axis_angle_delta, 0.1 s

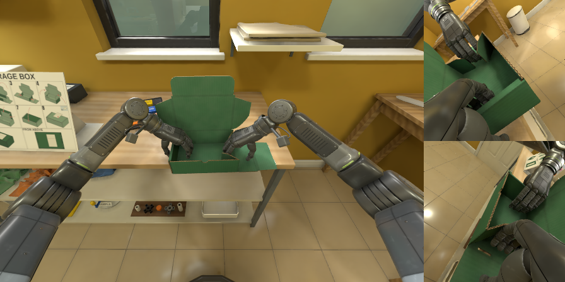R 534 -101 826, -1 0 -100, 3 100 0, 50, tips 15 14 124, 21 79 125, 3 80 125, -12 80 122, -27 82 110. L 558 131 816, 0 -3 -100, 1 100 -3, 53, tips 15 -14 125, 21 -84 126, 4 -81 125, -13 -81 122, -27 -82 110. Base. Head 0 35. Camera 156 0 1276, 72 0 -69, 0 -100 0

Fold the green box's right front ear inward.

right position: -1.6 2.4 0.0; rotation: 0.20 -0.46 -0.87 0.1; thumb: 0.0 -0.1 0.0; index: 0.0 0.1 0.0; middle: 0.1 0.0 0.0; ring: 0.0 0.0 0.0; little: 0.0 -0.1 -0.1
left position: -0.1 0.1 -1.6; rotation: 0.98 0.19 0.02 2.1; gripper: 5.8; thumb: 0.0 0.0 0.0; index: 0.0 -0.3 0.0; middle: 0.0 -0.4 0.1; ring: 0.0 0.0 0.0; little: 0.0 0.0 0.0
base: 0.0 0.0 0.0
